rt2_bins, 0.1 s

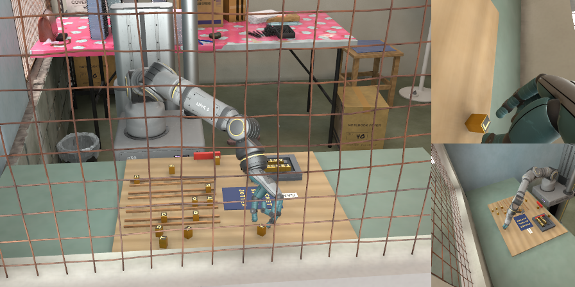R 661 291 51, 34 -30 -89, 67 74 0, 13, tips 13 21 104, 13 58 105, 5 36 62. Base. Camera 1624 114 743, -89 7 -45, 8 100 -1

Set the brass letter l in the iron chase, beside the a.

0 128 128 123 127 128 132 213 128 128 128 128 128 128 128 128 128 128 128 128
